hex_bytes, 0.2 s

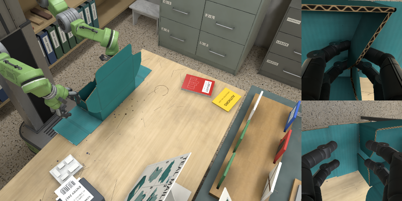R -331 850 666, 22 93 31, 53 -38 76, 46, tips 19 -31 147, 18 31 147, -18 31 146, -18 -31 147. L -142 914 869, 10 99 -6, 57 -1 82, 0, tips 18 5 146, 18 -8 146, -18 -5 145, -18 10 147. Base. Camera 934, 1 77 64, 100 -1 0

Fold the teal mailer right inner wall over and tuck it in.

86565D7EA7B1850821A29800800800800800800800800800800800800800805801800800800FFF800800800800800800800800800800800800800800800
